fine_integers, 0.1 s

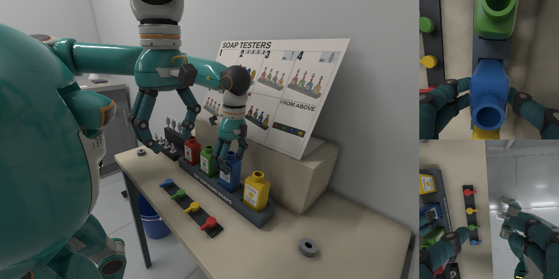R 294 -212 275, -1 0 -100, -95 -30 1, 49, tips 0 -33 145, 12 32 147, -12 32 146. L 477 -123 114, -1 -1 -100, 95 33 -1, 37, tips 0 27 145, 12 -27 146, -12 -27 146. Base. Camera 237 -533 427, 35 83 -44, 92 -39 0
29449,-21163,27548,25289,-18596,-82,4869,0,-3346,14549,1151,3248,14667,-1152,3218,14635,47684,-12261,11431,-18226,-25564,141,3652,0,2689,14523,1151,-2667,14623,-1151,-2678,14623,0,0,0

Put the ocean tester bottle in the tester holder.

29452,-21127,27554,25289,-18593,-81,4881,0,-3302,14555,1152,3205,14668,-1151,3245,14636,47589,-12292,9931,-18243,-25554,140,2174,0,1002,14029,1151,-1305,14268,-1151,-1315,14268,-4,14,1
